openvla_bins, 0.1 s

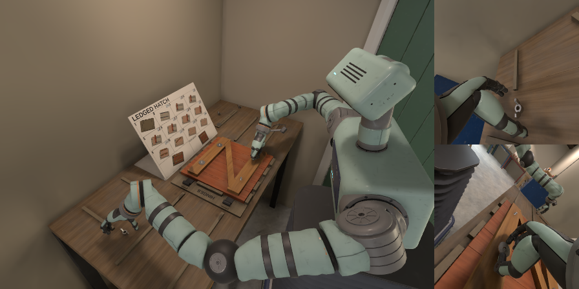R 174 58 1022, -1 80 60, -61 47 -64, 12, tips 14 22 90, 14 56 92, 5 37 56. L -311 276 755, -1 80 60, 100 -4 7, 74, tips 12 4 104, 18 -82 105, 3 -83 105. Base. Camera 713, 1 -80 -60

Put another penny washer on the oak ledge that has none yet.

127 128 129 128 128 128 0 128 128 128 128 128 128 128 128 128 128 128 128 128 128 128 235 128 128 128 128 128 128 128 128 128 128 128 128
